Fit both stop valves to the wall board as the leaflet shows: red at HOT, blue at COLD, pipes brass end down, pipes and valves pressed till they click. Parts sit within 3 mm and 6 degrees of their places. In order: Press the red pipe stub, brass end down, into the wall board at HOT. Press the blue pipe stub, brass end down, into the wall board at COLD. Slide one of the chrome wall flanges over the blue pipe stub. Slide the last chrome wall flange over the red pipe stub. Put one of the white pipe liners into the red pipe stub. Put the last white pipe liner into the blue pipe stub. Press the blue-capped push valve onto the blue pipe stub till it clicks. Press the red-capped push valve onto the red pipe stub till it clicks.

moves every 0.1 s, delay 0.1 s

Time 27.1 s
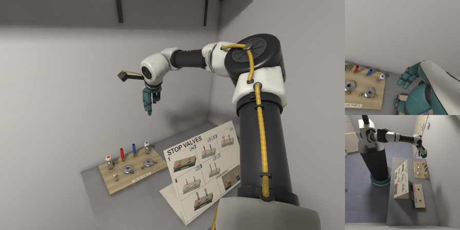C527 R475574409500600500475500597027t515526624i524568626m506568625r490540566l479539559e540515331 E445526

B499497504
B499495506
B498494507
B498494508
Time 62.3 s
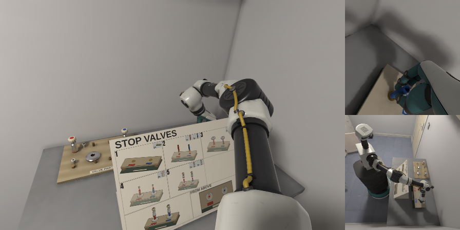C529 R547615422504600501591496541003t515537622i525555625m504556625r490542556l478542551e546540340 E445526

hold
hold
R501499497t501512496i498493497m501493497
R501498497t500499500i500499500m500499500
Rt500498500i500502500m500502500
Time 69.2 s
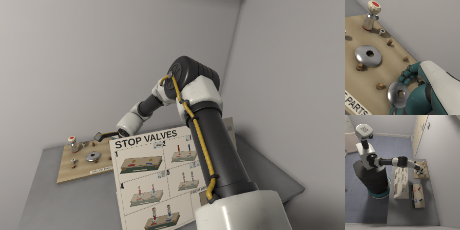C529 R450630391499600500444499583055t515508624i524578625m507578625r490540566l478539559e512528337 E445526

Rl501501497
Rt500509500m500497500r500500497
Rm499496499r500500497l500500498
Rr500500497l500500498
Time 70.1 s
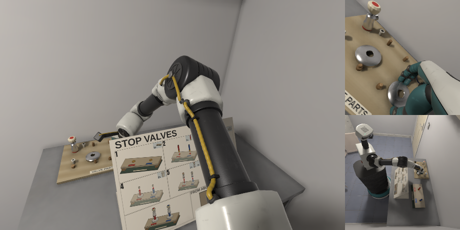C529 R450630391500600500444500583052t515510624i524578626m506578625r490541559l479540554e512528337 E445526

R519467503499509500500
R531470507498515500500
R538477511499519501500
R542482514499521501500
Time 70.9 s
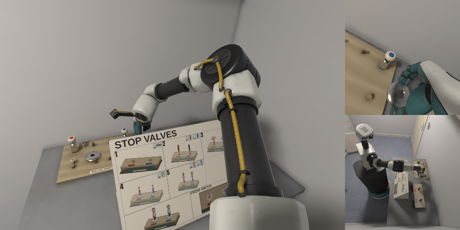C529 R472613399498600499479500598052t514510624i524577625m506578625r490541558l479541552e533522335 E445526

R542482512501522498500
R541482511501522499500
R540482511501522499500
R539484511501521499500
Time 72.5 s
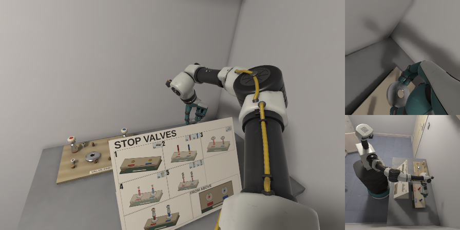C529 R533599419503600501581498559052t514510625i524577625m506578625r490542558l479541552e550531335 E445526

R535508505500520502500
R528508502501516502500
R519507501501510501500
R509504499t502508499
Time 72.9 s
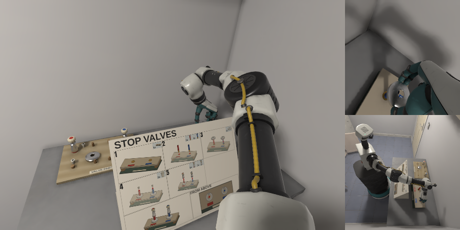C529 R546603421500600500593500536052t513510625i524577625m507578625r490542558l479541553e547535337 E445526

hold
hold
hold
hold
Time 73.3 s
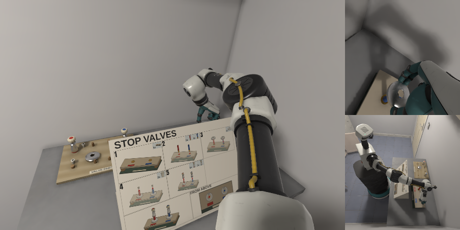C529 R548604422500600500594500533052t514510624i524577625m507578625r490542558l479541553e547537338 E445526

R500500498
R500502498500501500500
R500505498
R500506497
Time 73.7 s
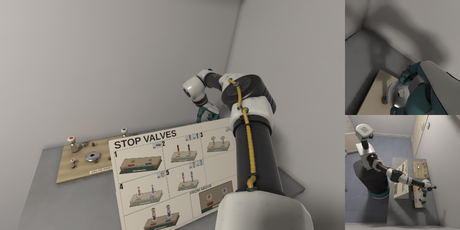C529 R548605422500600500595500532052t514510624i524577625m507578625r490542558l479541553e546537338 E445526

R500507497
R500507497
R500509498
R500511498
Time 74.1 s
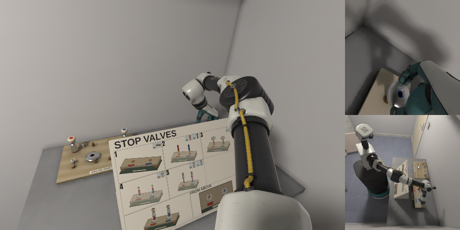C529 R548609422500600500595500532052t514510624i524577625m507578625r490542558l479541553e546538339 E445526

R501515497
R501518497
R501520497
R500519498
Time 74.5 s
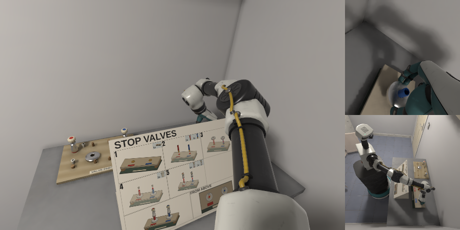C529 R548616422500600500595500532052t514510624i524577625m507578625r490542558l479541553e545540340 E445526

R500514498
R500509497
R500504497
R501502497
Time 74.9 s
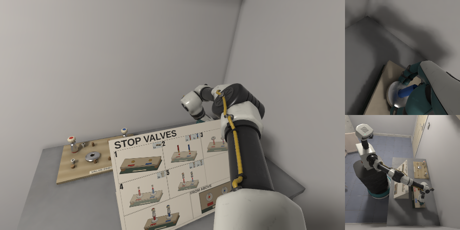C529 R548622422500600500595500532052t514510624i524577625m507578625r490542558l479541553e543543341 E445526

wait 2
R500499497t501507500i500497500
Rt500502500i500499500m500499500
Rt500499500i500501500m500501500
Rt500497500i500503500m500503500
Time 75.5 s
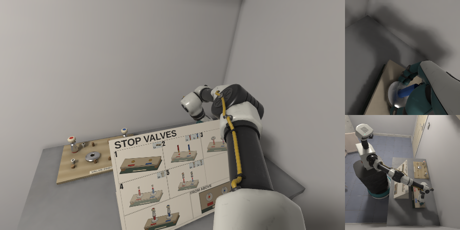C529 R548622422500600500595500532053t514509624i524577625m507578625r490542558l479541553e542544341 E445526

Rt500495500i500505500m500506500
R501498497t501494500i500511500m500511500r500498503l500498502
Rt501498500i500512500m500511500r501497504l500499504
Rt501501500i500510499m499508500r500499506
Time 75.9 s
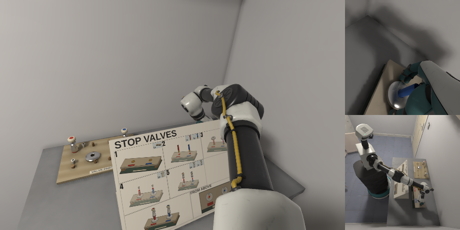C529 R548622422500600500595500532067t515504624i524586626m507586625r490541559l478540554e542544341 E445526

Ri500501500l500500503
Ri500497500r500501503
R500496498r500500502l500500502
R500489498m500500501
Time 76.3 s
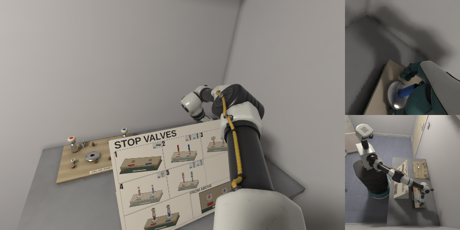C529 R548623422500600500595500532070t515505624i524589625m506591625r490540565l478540558e543544341 E445526

R500479498m500498500r500500501l501500501
R500468497m500497500l501499501
R501461496m500497500
R501460496
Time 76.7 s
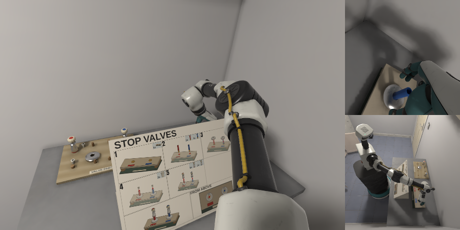C529 R548615422500600500595500532068t515505624i524588625m506590625r490540566l479540559e544541340 E445526

R500465497
R500478497
R500490498
hold
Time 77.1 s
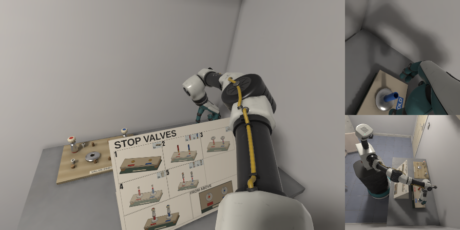C529 R548604422500600500595500532068t515505624i524588625m506588625r490540566l479539559e546536338 E445526

hold
hold
R489494492500495500500
R477490486499490500500
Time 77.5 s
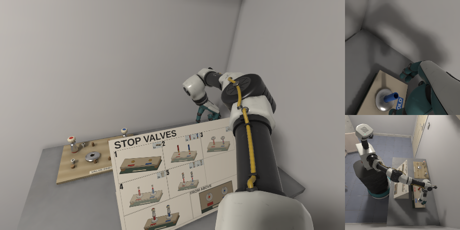C529 R548604422500600500595500533068t515505624i524588625m506588625r490540566l479539559e546536338 E445526

R465486481499485500500
R458484479500483500500
R454485479500481500500
R452488479500480500500
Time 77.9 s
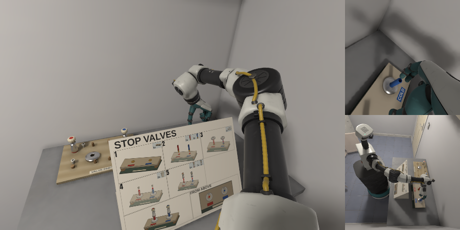C529 R534599416500600500586500551068t515505624i524588625m506588625r490540566l479539559e550532335 E445526

R452492479499480501500
R453494479499480501500
R456496480500482501500
R461497481501483500500
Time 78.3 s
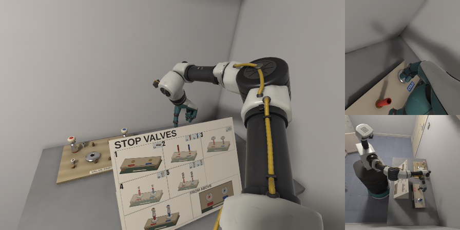C529 R516597408500600499570501572068t515505624i524588625m506588625r490540566l479539559e550526333 E445526

R470499485501487501500
R480499490500491501500
R490499495500496501500
hold
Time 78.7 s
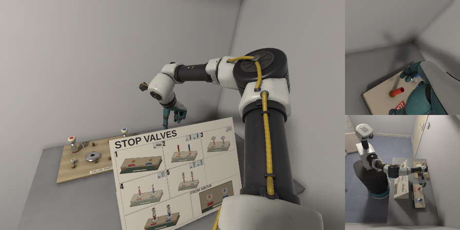C529 R505597404500600500558500582068t515505624i524588625m506588625r490540566l479539559e547522332 E445526

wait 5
R500498499
hold
hold
hold
B503503504
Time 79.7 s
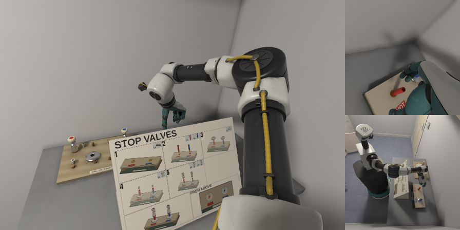C529 R505597404500600500557500582068t515505624i524588625m506588625r490540566l479539559e546521332 E445526

B511513516
B521525531
B528534541
B529536544
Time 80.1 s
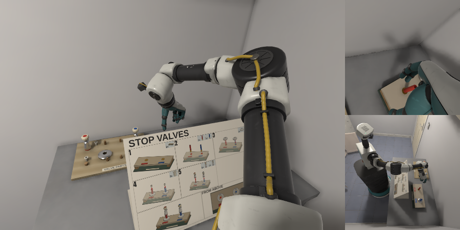C529 R503597403499600500557501582068t515505624i524588625m506588625r490540566l479539559e547521331 E445526

B526531538
B517520525
hold
hold
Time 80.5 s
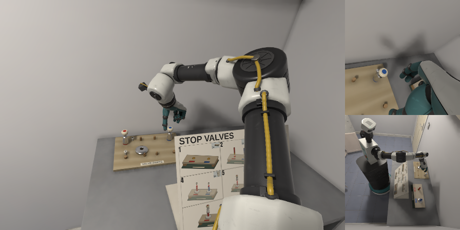C529 R507597404501600500557499582068t515505624i524588625m506588625r490540566l479539559e551522332 E445526

hold
hold
hold
hold
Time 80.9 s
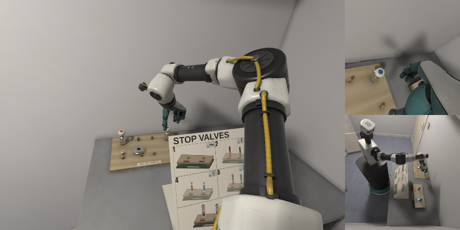C529 R504597404499600500557501582068t515505624i524588625m506588625r490540566l479539559e545522332 E445526

hold
hold
hold
hold
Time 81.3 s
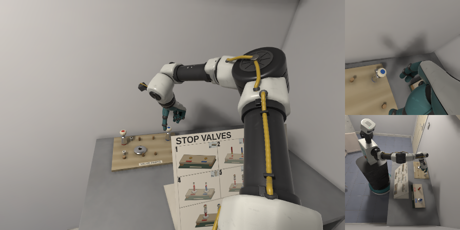C529 R505597404500600500557500582068t515505624i524588625m506588625r490540566l479539559e546521332 E445526

hold
R490505497500495500500
R479513496500490500500
R470520494500485500500
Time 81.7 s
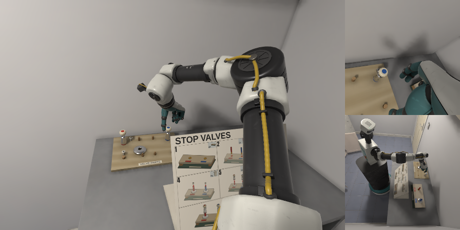C529 R502599404500600500554501584068t515505624i524588625m506588625r490540566l479539559e545521332 E445526

R465522494500482500500
R463525493500480500500
R462525492500480500500
R462525491501480501500
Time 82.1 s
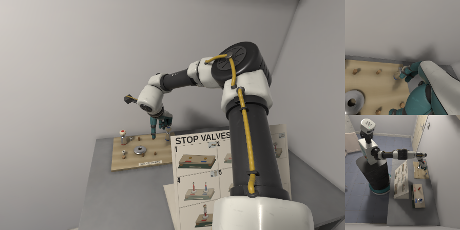C529 R489608402501600499533501594068t515505624i524588625m506588625r490540566l479539559e536520334 E445526

R464524492501481501500
R466523493501482501500
R470520494501483501500
R478516495501488501500
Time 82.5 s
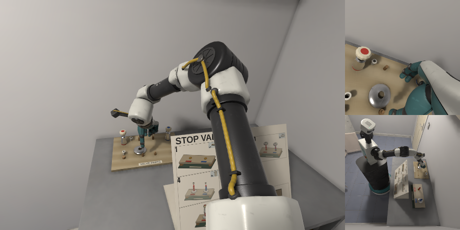C529 R476618399501600500509500600068t515505624i524588625m506588625r490540566l479539559e524521335 E445526

R488513495500493501500
hold
R500502498500499500500
R500498499
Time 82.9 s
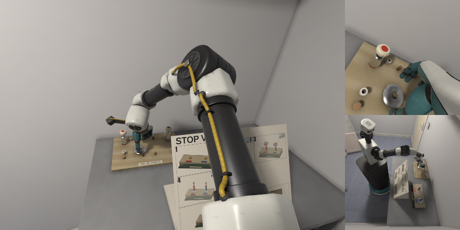C529 R471623398500600500500500600068t515505624i524588625m506588625r490540566l479539559e519523335 E445526

hold
hold
R501508499
R501518499
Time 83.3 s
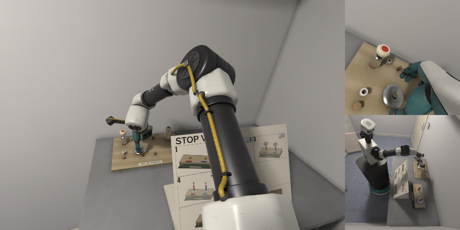C529 R471623399500600500500500600068t515505624i524588625m506588625r490540566l479539559e518523335 E445526

R501520498
R500514499
hold
R501501498
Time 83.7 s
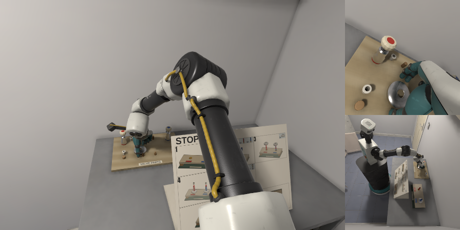C529 R471630399500600500500500600067t515505624i524588625m506587625r490540566l479539559e515526336 E445526

hold
Rm501500500
hold
Rt500506500i500495500m500495500
hold
Ri500495500
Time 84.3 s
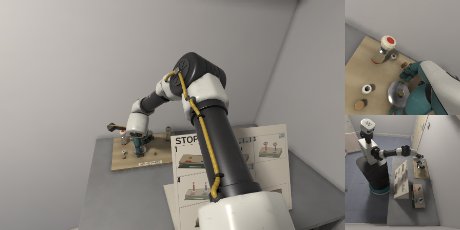C529 R471630399500600500500500600066t515506624i524587625m506588625r490540566l479539559e515526337 E445526

Rt500506500i500495500m500495500
Ri500495500m500495500
Rt500506500i500495500m500495500
Ri500495500m500496500
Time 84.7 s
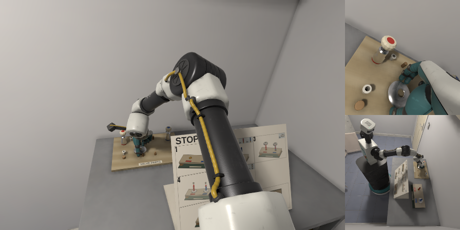C529 R471630399500600500500500600057t515509624i524582625m506581625r490540566l479539559e515526337 E445526

Rt500505500i500495500m500499500
Rt500501500i500495500m500501500
Ri499500500m501500500
Rt500506500i499498500m500498500r500500499l500500499
Rt500509500i499497500m500496500r500500497l500500497
hold
Ri500496500r500500497l501500497
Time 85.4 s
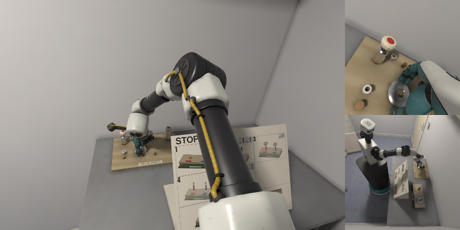C529 R471630399500600500499500600054t515511624i524579625m506580625r490540565l479539558e515526337 E445526

R501501498500500500500m500496499r500500497
Ri500495499r500500497l501501498
hold
R501500498t501508500r500501498l500501498
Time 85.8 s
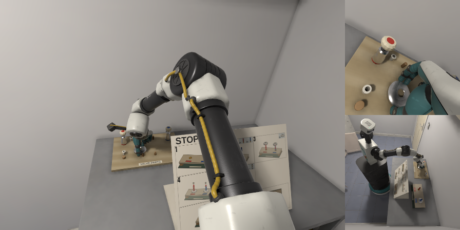C529 R471630399500600500499500600053t515511624i524579625m506579625r490540561l479540555e515526337 E445526

R501493498
R502484498
R508473500500504500500t500509499i499497500r499501498l500501499
R517469500500509500500
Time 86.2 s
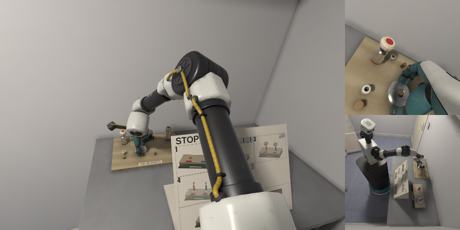C529 R471628399500600500500500600052t515511625i524578625m506579625r490541559l479541553e516525336 E445526

R528474501500516501500
R534482502500519501500
R538487503499521500500
R539487504499521499500
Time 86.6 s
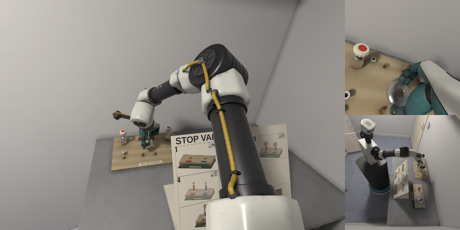C529 R480619400499600500517500599052t515512624i524579625m506579625r490541558l478542552e526522335 E445526

R540487503500522499500
R541486503501522499500
R542486503501522499500
R542486504500521499500
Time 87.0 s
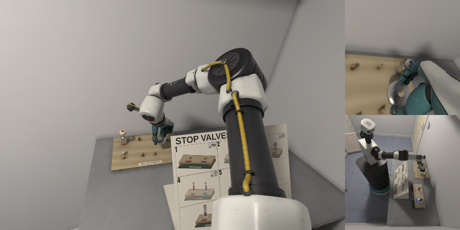C529 R495615401499600500544500590052t515512624i524579625m506579625r490541558l478542552e537524335 E445526

R542487504500521499500
R541487503500522499500
R540488502500522499500
R539487503500522499500
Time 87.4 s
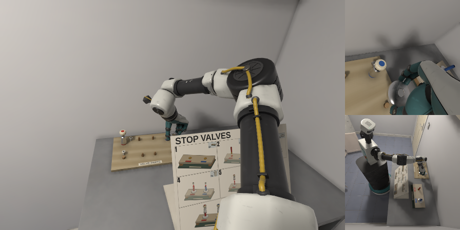C529 R511610403500600500567500574052t515512624i524579625m506579625r490541558l478542552e547528335 E445526

R539487503500521500500
R540486503500521500500
R540487502500521499500
R540487502500521498500
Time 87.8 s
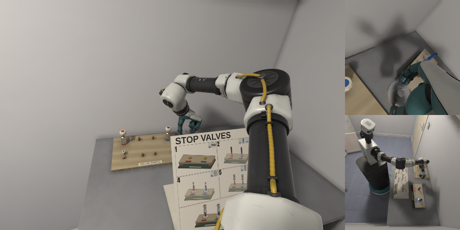C529 R526606405499600500585500552052t515512624i524579625m506579625r490541558l478542552e555533334 E445526

R539487502500521498500
R539486502500522498500
R539488501500521498500
R539491500500521499500
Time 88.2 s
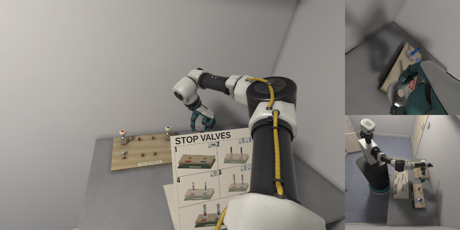C529 R541602407501600500597499526052t515512624i524579625m506579625r490541558l478542552e558536334 E445526

R538496499500521500500
R537500499500521500500
R536504497500521501500
R534506497501520501500
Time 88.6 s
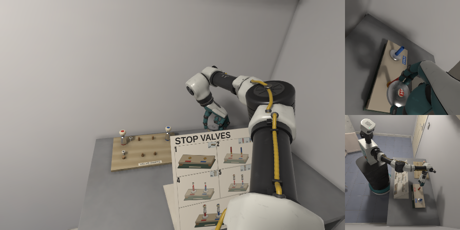C529 R555600407501600499600499498052t515512624i524579625m506579625r490541558l478542552e558538334 E445526

R527508496501516501500
R518507496501510500500
R509504496501505500500
hold
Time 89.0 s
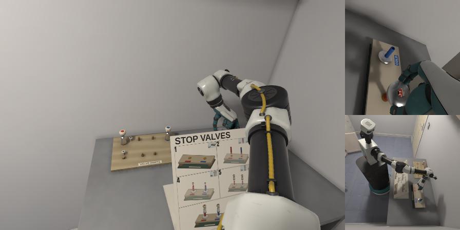C529 R566604407500600500597500476052t515512624i524579625m506579625r490541558l478542552e557541335 E445526

hold
hold
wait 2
R499499496t499507500i501496500r500501499
hold
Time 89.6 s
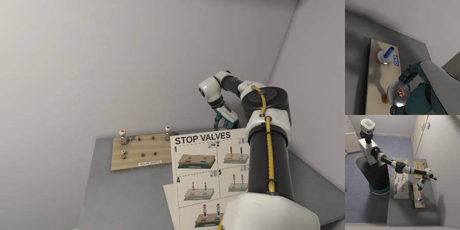C529 R567604407500600501597500475052t515512624i524579625m506579625r490541558l478542552e558542335 E445526

hold
hold
R500499497
R500501496499500500500
R501504496t501508500i499497500m499496500
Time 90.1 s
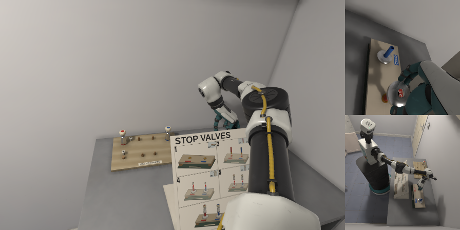C529 R566605407500600501597500475052t514511625i525578626m506579625r490542557l478542552e558542335 E445526

R501506497
R500507497
R500507497
R500509497
